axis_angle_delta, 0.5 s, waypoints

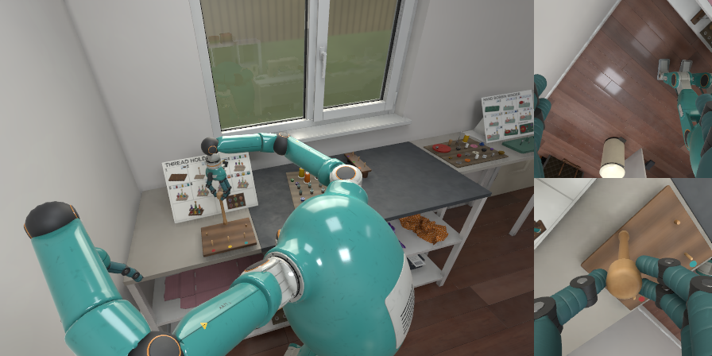R 554 -69 195, 0 0 -100, -98 -22 0, 23, tips 0 -21 146, 12 19 147, -12 19 147. L 315 484 359, 0 0 -100, 0 -100 0, 126, tips 0 75 145, 12 -74 147, -12 -74 147. Base. Camera -195 528 892, 52 -65 -56, -80 -60 -6

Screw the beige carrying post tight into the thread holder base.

right position: 0.0 -0.1 0.0; rotation: 0.00 0.00 -1.00 59.3; gripper: 0.5; thumb: 0.0 2.7 -1.4; index: 0.0 -2.0 -0.8; middle: 0.0 -1.9 -0.8
left position: 0.0 0.0 0.0
base: 0.0 0.0 0.0
